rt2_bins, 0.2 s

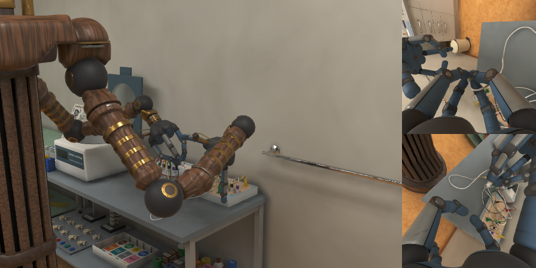R 496 -336 223, 1 71 -71, 100 -1 0, 11, tips 0 -15 163, 147 0 156, 0 16 163, -145 0 159. L 503 -207 240, 4 -69 -72, -73 47 -49, 6, tips 0 12 179, 12 0 178, 0 -13 178, -14 0 179. Base. Camera -650 -1413 755, 71 66 -24, 68 -73 -1

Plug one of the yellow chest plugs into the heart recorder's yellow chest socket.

0 129 124 135 128 121 137 240 128 128 128 128 128 128 128 128 128 128 128 128 146 167 124 141 139 155 255 128 123 124 122 128 121 128 133 121 134 128 121 128 128 128
